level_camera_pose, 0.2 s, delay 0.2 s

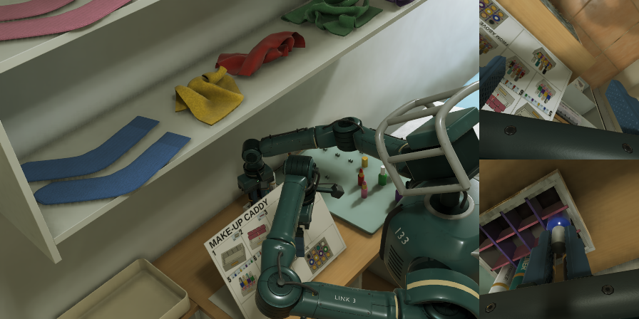R -85 1280 1435, 0 100 0, -86 1 -52, 14. L 40 1031 1019, 0 100 0, -23 0 -97, 110. Base. Camera 1362, -7 61 79, 99 12 0
R479820609500600500414501448014 L510758505500600500477500403110 B500500500

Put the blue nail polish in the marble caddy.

R479822609500600500414500449000
